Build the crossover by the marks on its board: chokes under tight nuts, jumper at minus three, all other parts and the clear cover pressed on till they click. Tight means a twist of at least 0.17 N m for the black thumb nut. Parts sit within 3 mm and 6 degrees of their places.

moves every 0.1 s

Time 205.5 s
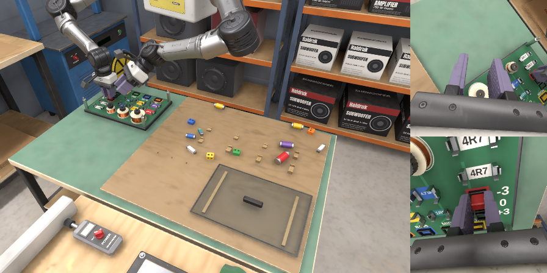C541 R393676524500600500409500542019e341602581 L422638475427561469461500592032e526581459

R500502499
R500502500
R500503501
R500504501
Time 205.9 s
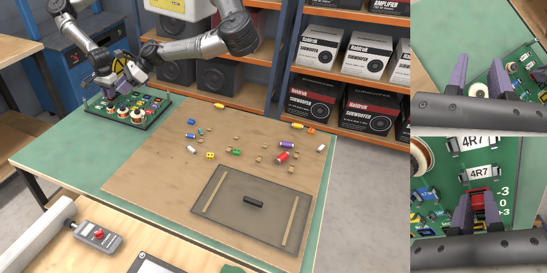C541 R393676524500600500409500542019e341602581 L422638475427561469461500592032e526581459

R501505501
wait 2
R500503501
R500502501
R500502499
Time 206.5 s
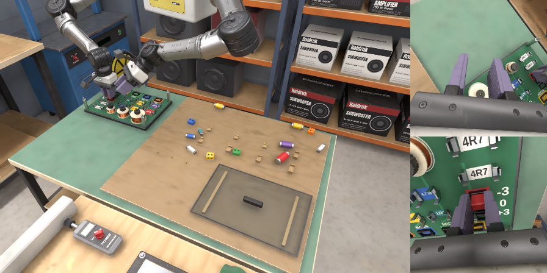C541 R393676524500600500409500542019e341602581 L422638475427561469461500592032e526581459

R499502498
R500502497
R501502497
R503502499
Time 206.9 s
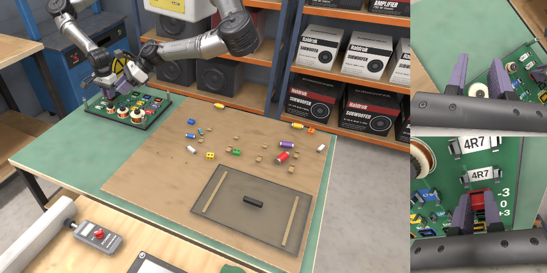C541 R393676523499600500409499542019e342602580 L422638475427561469461500592032e526581459

R504502501
R504502503
R504502504
R504502505
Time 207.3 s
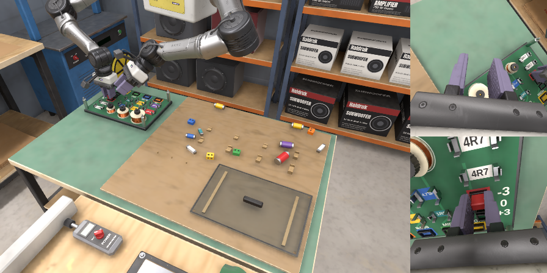C541 R393676524499600499409499542019e342602580 L422638475427561469461500592032e526581459

R502502504
R501502504
R499501503
R498500502
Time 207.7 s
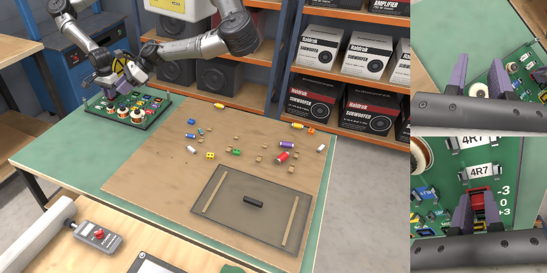C541 R393677524499600499409500542019e341602581 L422638475427561469461500592032e526581459

R497500502
R497500500
R496500499
R496500498
